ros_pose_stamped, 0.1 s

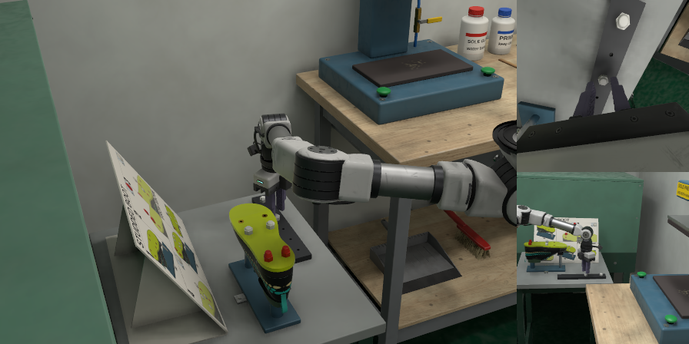R 796 -78 827, 0 0 -100, -14 -99 0, 26. Base. Camera 125 1052 1717, 46 -72 -51, -85 -52 -3
pose: {position: {x: 0.7956, y: -0.0777, z: 0.8265}, orientation: {x: 0.997, y: -0.072, z: 0.002, w: 0.001}}
gripper: {position: 0.0265}
base: {forward: 0.0000, left: 0.0000, turn_left: 0.000}

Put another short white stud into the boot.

pose: {position: {x: 0.7956, y: -0.0777, z: 0.8145}, orientation: {x: 0.997, y: -0.072, z: 0.003, w: 0.001}}
